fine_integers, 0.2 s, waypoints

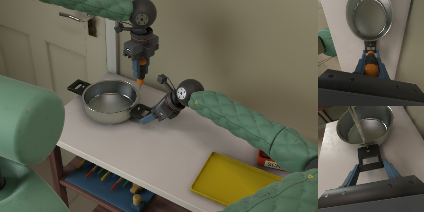R 754 108 47, -2 69 -73, 100 3 0, 66. L 756 148 209, 0 0 -100, 97 -24 0, 28. Base. Camera -202 -455 972, 68 38 -62, 51 -86 4
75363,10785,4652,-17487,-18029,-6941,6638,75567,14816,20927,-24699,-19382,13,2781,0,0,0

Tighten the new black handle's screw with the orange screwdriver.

75356,10781,4596,-17504,-18034,-6930,5639,75609,14845,20951,-19842,-24325,-29,0,-4,0,-2
